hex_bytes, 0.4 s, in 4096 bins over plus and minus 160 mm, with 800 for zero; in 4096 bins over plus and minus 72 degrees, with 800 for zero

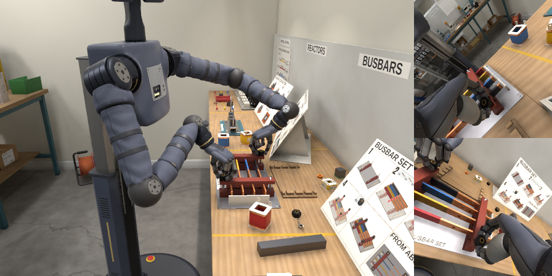R 54 524 986, 0 100 0, 98 0 -21, 20, tips 14 29 124, 23 64 125, 5 63 125, -10 42 56, -22 41 51. L 230 525 1205, -1 100 -1, 98 0 -20, 21, tips 14 -29 124, 24 -65 125, 6 -64 125, -10 -43 56, -22 -42 50. Base. Camera 1464, 0 36 93, 100 1 0

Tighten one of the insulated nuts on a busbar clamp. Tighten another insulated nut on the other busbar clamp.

7FB8028018047FB7DED017C973783581287B8207F484F81E8067FC7FE80080080080B8058028038047DCEA27D78F683F80B7948197F67A3822800800800800800800800800800
